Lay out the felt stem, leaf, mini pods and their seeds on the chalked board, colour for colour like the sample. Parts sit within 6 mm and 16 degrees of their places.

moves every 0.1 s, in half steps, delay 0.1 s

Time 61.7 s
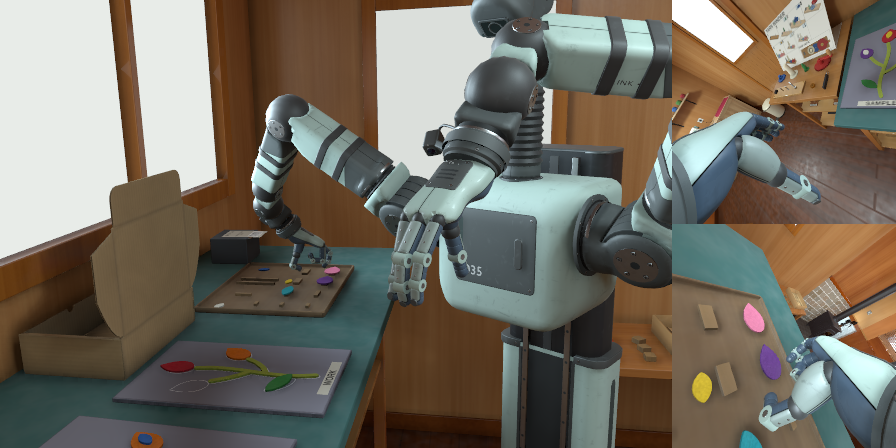C512 R484608616502600502597498523033t513508591i513570593m506536562r492534555e480514557 L523547394500600500572500569081t513510603i518411604m503411605r489410602e608499414

R519512505500556500500
R513512504498550500500
R508508501498530500500
R504502499500510500500
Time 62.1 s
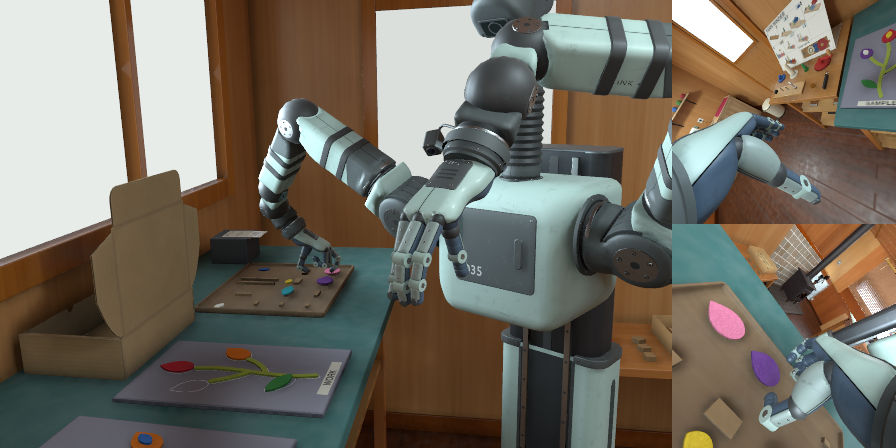C512 R488611617502600500598498479033t513508591i513570593m506536562r492534555e485517572 L523547394500600500572500569081t513510603i518411604m503411605r489410602e607499414

hold
hold
R513504504500498502500
R520508509500496502500e493504497
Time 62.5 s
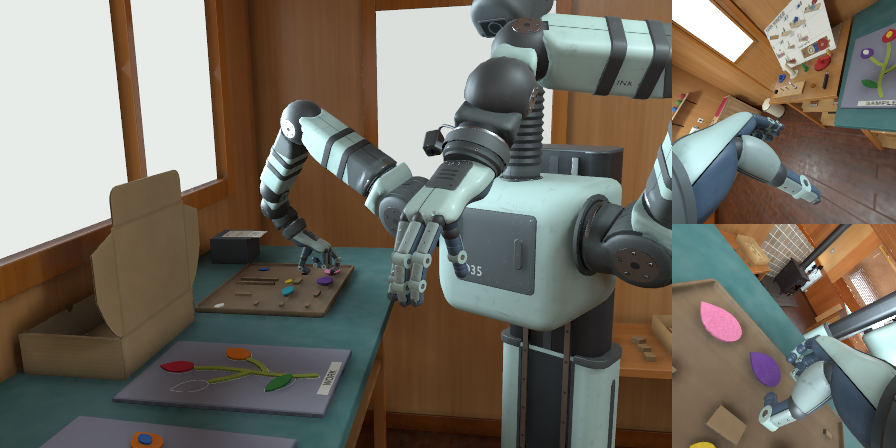C512 R488611617502600500597498477033t513508591i513570593m506536562r492534555e485517572 L523547394500600500572500569081t513510603i518411604m503411605r489410602e607499414

R516514507500494502500
R511518504
R506518501
R502514500
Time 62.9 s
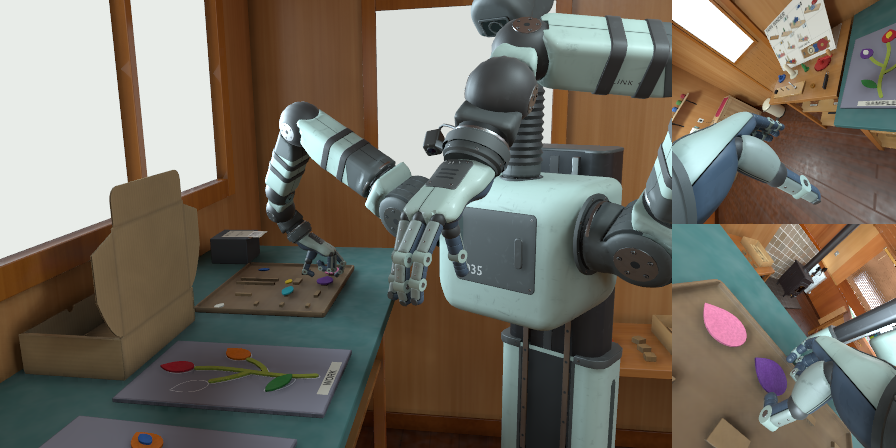C512 R491615619501600500598499480033t513508591i513570593m506536562r492534555e484518573 L523547394500600500572500569081t513510603i518411604m503411605r489410602e607499414

R502510500
R502508502
hold
hold
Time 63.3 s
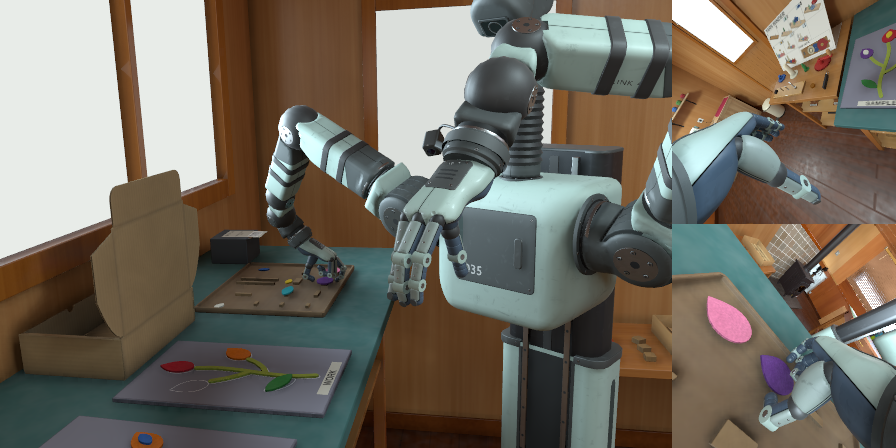C512 R491618619501600500598499480033t513508591i513570593m506536562r492534555e484520574 L523547394500600500572500569081t513510603i518411604m503411605r489410602e607499414

hold
Rt500504499i500497499
R504498499t501506499i501496499
Ri501496499
Rt501504500i501496500
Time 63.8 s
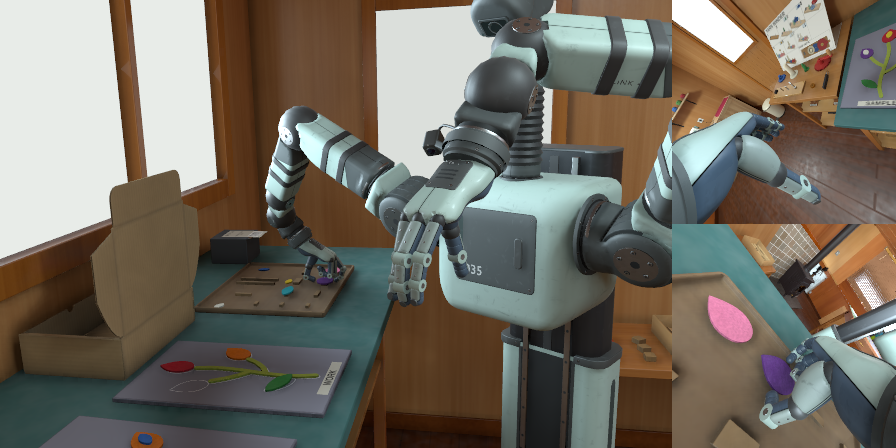C512 R491617619501600501598499480027t513512591i513567592m506536562r492534555e484520574 L523547394500600500572500569081t513510603i518411604m503411605r489410602e607499414

Rt500504500i500495500
Ri500495500
Rt500499500i500499500
Rt500501500i501497499m500500498r500500498
Rt500502499m500500497
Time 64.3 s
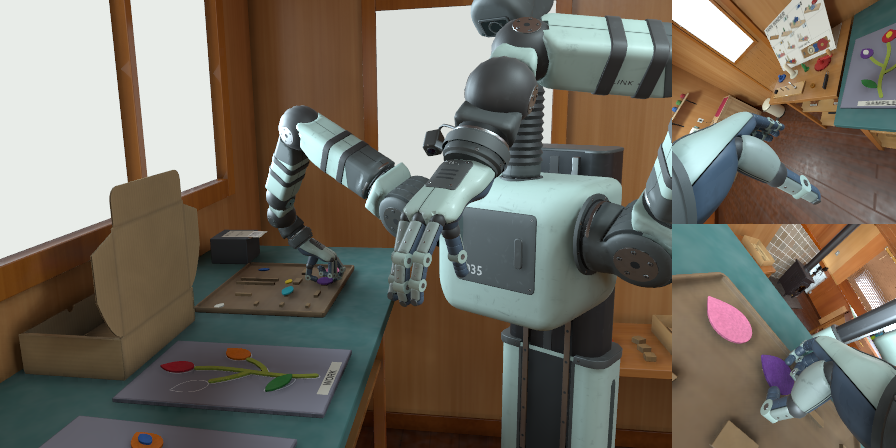C512 R491617619501600501598499480024t513514591i513564592m506536562r492534555e484519574 L524547394500600500572500569081t513510603i518411604m503411605r489410602e607499414

R502498500t500504499i500496499r500500497
R502496500m500500497
R502494500r500500498
Rm500500497r500501498
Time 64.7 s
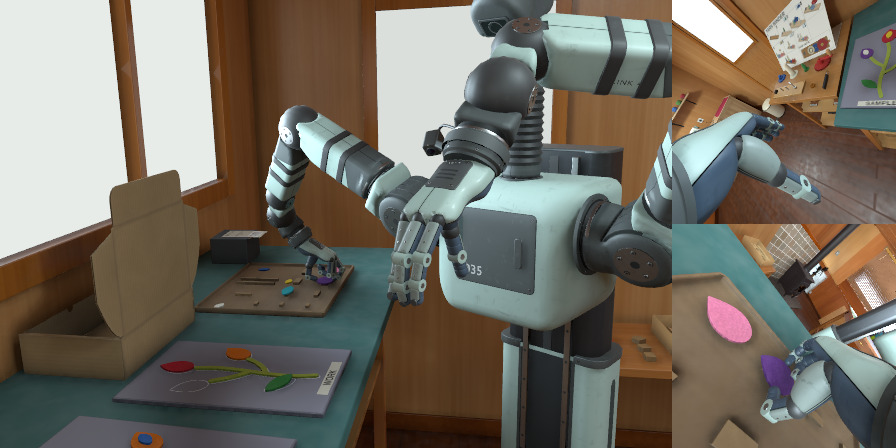C512 R491617619501600501598499480022t513515590i513563592m506536559r492534552e484519573 L523547394500600500572500569081t513510603i518411604m503411605r489410602e607499414

hold
hold
R502490498
R501480496500498500500
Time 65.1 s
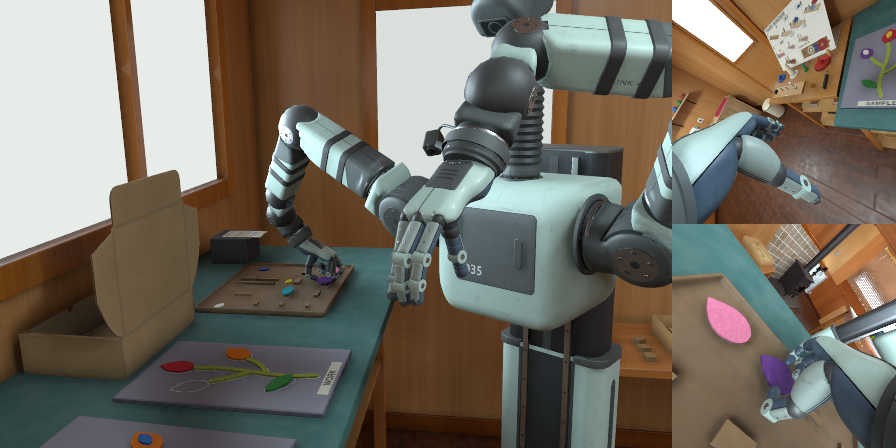C512 R491617619501600501598499480022t513515590i513563592m506536556r492535550e484519573 L523547394500600500572500569081t513510603i518411604m503411605r489410602e607499414

R498474486500492500500
R493470475500488500500
R487470460500482500500
R482474446500476500500
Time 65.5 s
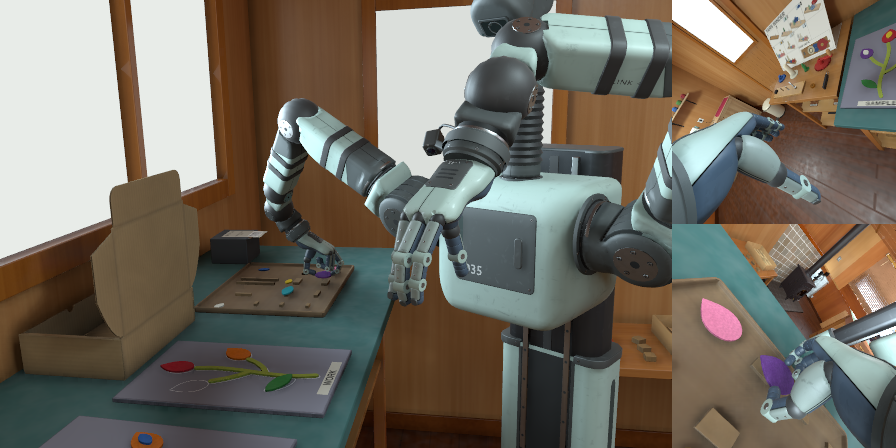C512 R489611615501600501599499487022t513515590i513563592m506536556r492535550e484513566 L523547394500600500572500569081t513510603i518411604m503411605r489410602e607499414

R476478433500470500500e490472423
R473480426500466500500
R471484420500464500500
R471486418500462500500
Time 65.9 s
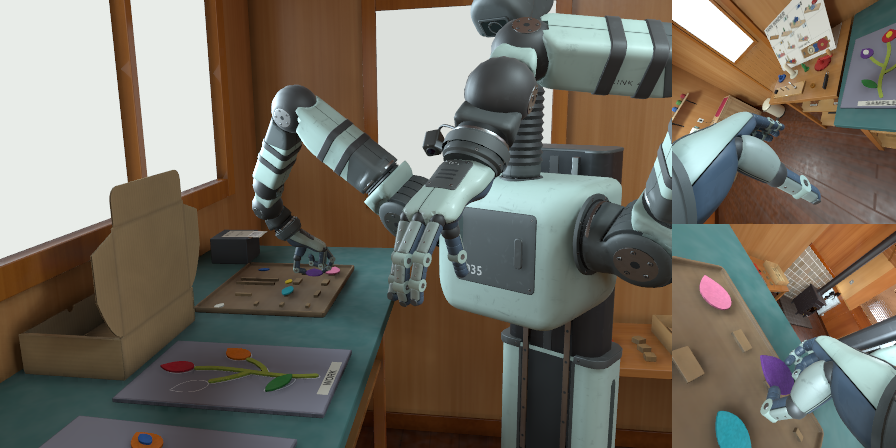C512 R483606599501600501599499511022t513515590i513563592m506536556r492535550e483507548 L523547394500600500572500569081t513510603i518411604m503411605r489410602e607499414

R469488416498462500500
R466490415498464500500
R468494414500464500500
R468494414500464500500
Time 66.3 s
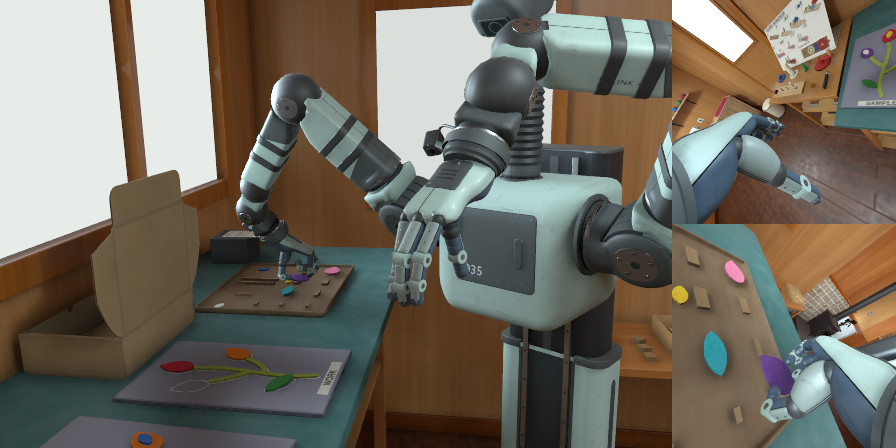C512 R476604580501600502592499539022t513515590i513563592m506536556r492535550e486503531 L523547394500600500572500569081t513510603i518411604m503411605r489410602e607499414

R468494412500464500500
R466496413498462500500
R466496415498462500500
R466496413500462500500e527506432
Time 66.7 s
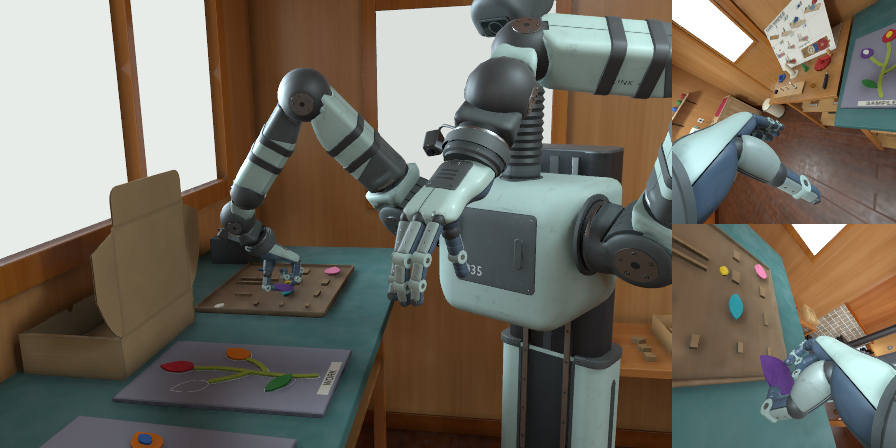C512 R468604561501600502577498563022t513515590i513563592m506536556r492535550e491503516 L524547394500600500572500569081t513510603i518411604m503411605r489410602e608499414

R466498411500464500500e527510432
R466498411498464500500
R464500411498462500500
R464500411500462502500
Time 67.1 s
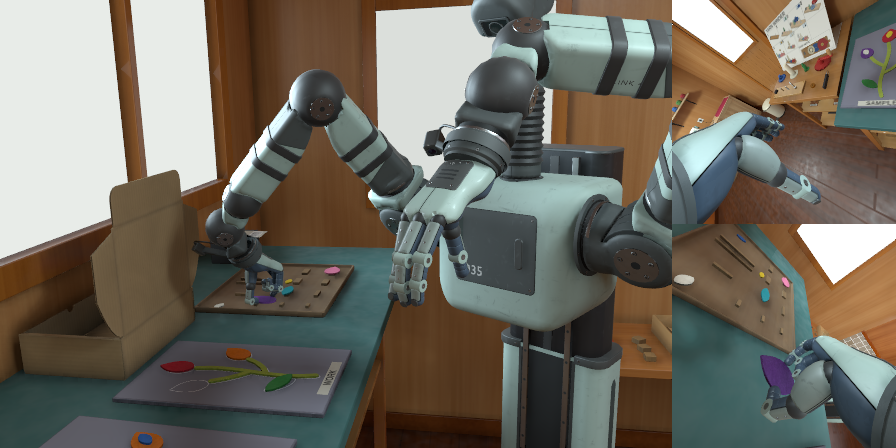C512 R460604541501600502556498583022t513515590i513563592m506536556r492535550e497505503 L524547394500600500572500569081t513510603i518411604m503411605r489410602e608499414

R466500411500462502500
R466502413500464500500
R466502413500464500500
R464504413498462500500
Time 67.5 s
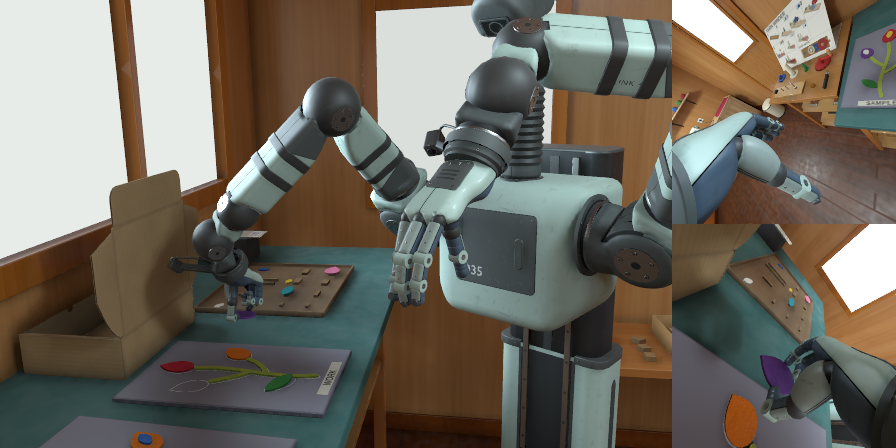C512 R453604520500600503531497595022t513515590i513563592m506536556r492535550e502510492 L524547394500600500572500569081t513510603i518411604m503411605r489410602e608499414

R465506415498462500500
R466506415500462500500
R467510417500462500500
R468512422500464500500
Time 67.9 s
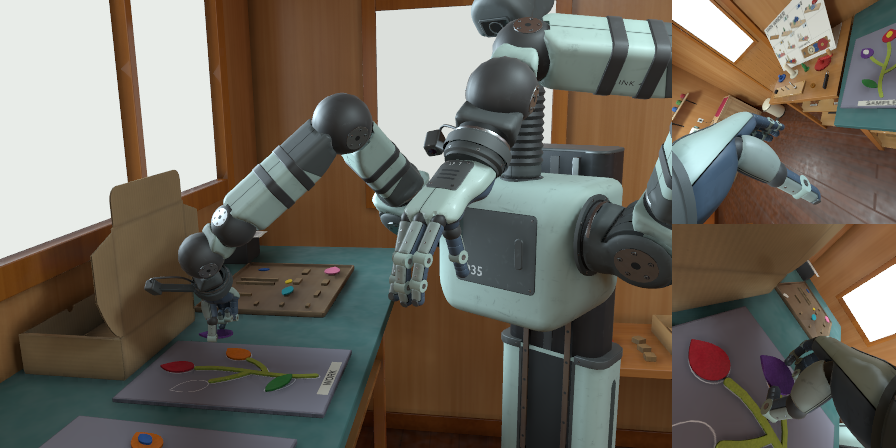C512 R445606501499600503502497600022t513515590i513563592m506536556r492535550e505516484 L524547394500600500572500569081t513510603i518411604m503411605r489410602e608499414

R471518430500464500500
R475524439500464500500e498534480
R483526460498470500500e492524489
R492526479498480500500e491516495
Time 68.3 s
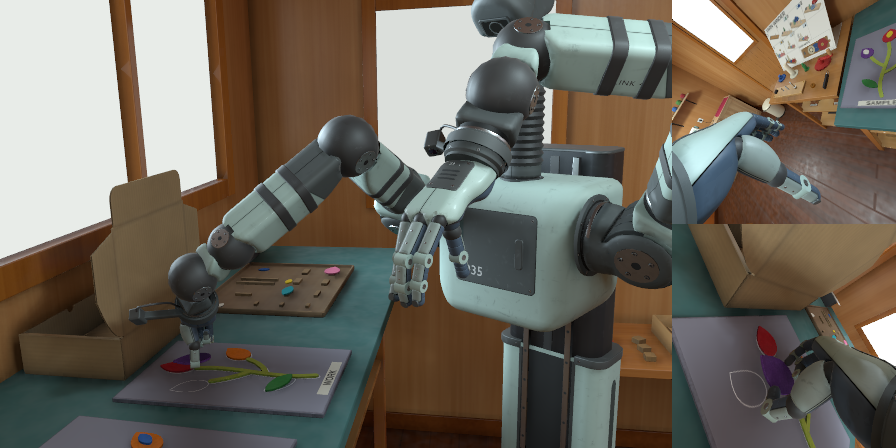C512 R439610487499600503478497597022t513515590i513563592m506536556r492535550e506522480 L524547394500600500572500569081t513510603i518411604m503411605r489410602e608499414

R499516492500490500500e493512497
R500504500
hold
hold
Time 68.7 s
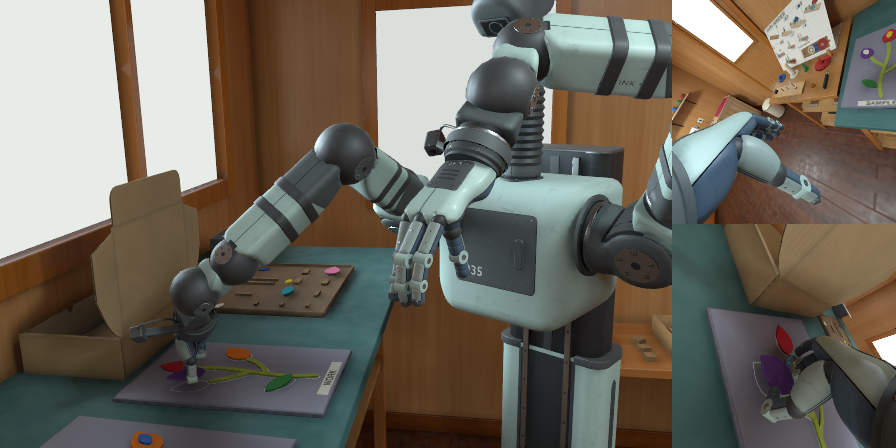C512 R438613484499600502468497595022t513515590i513563592m506536556r492535550e505524479 L524547394500600500572500569081t513510603i518411604m503411605r489410602e608499414

hold
hold
R499498504
hold
R501500504
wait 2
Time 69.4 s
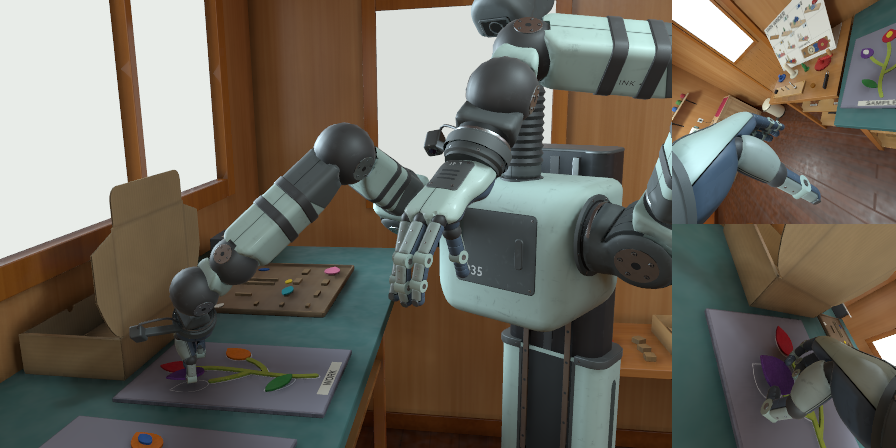C512 R438613484499600502469497595022t513515590i513563592m506536556r492535550e504524479 L524547394500600500572500569081t513510603i518411604m503411605r489410602e608499414

R505508503
R507516503498498500500
R507518503e487506504
R505516503
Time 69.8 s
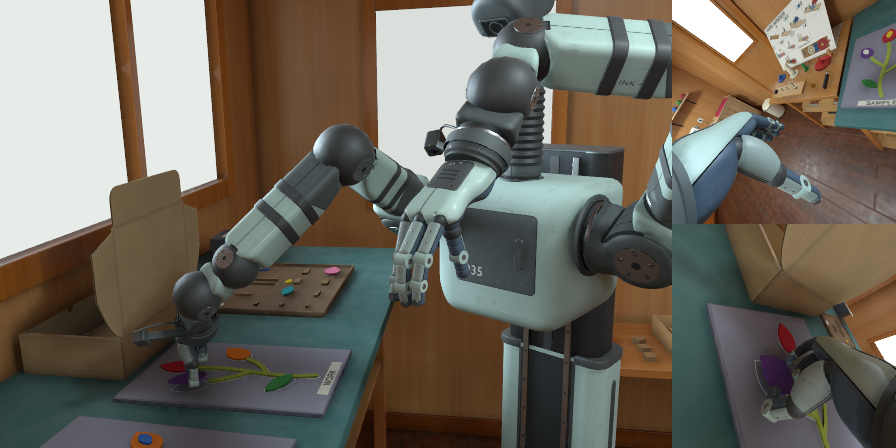C512 R439616484499600502468498595022t513515590i513563592m506536556r492535550e503525480 L524547394500600500572500569081t513510603i518411604m503411605r489410602e608499414

R500512502
R500508502
hold
hold
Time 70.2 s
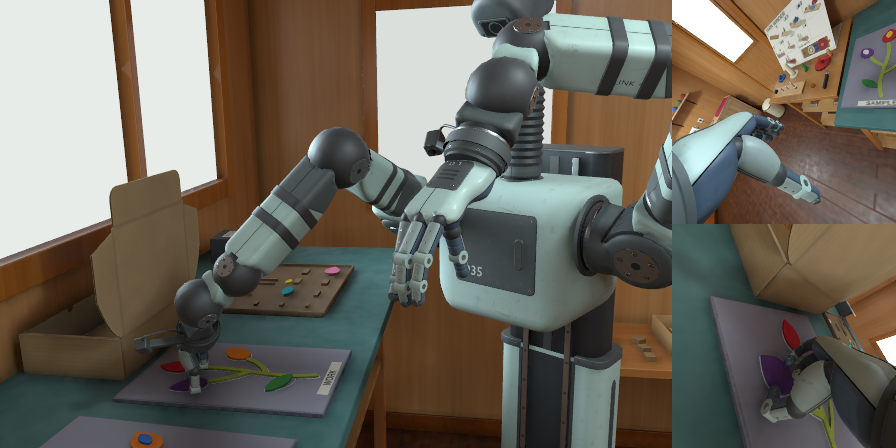C512 R439618484499600502468498595022t513515590i513563592m506536556r492535550e502526480 L524547394500600500572500569081t513510603i518411604m503411605r489410602e608499414

Rr500500499
Rt500501500i500499500r500500499
Rt500499500i500501500r500500501
Rr500500501
Rt500499500i500501500
R500498502t500498500i500502500
Rt499497500i499504500
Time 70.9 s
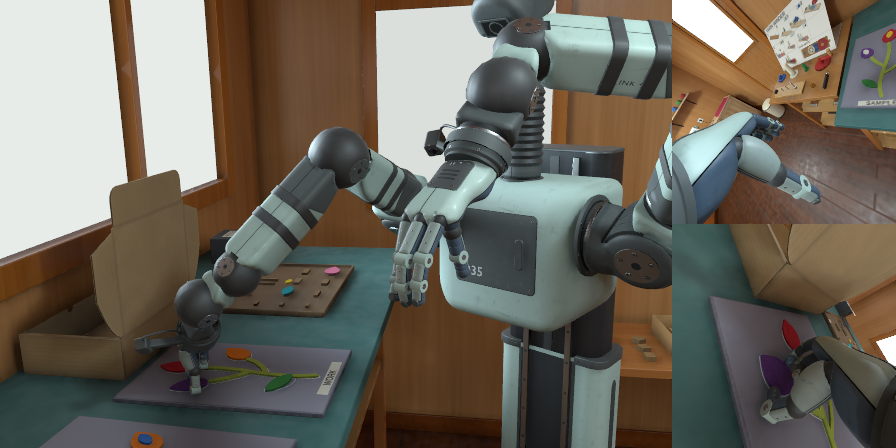C512 R439618484499600502468498595024t513514591i513564592m506536556r492535551e502526480 L524547394500600500572500569081t513510603i518411604m503411605r489410602e608499414

Rt499496500i499505500m500500501
Ri500503500m500500503r500499503
Rm500500504r500499504
R502498502m500500504
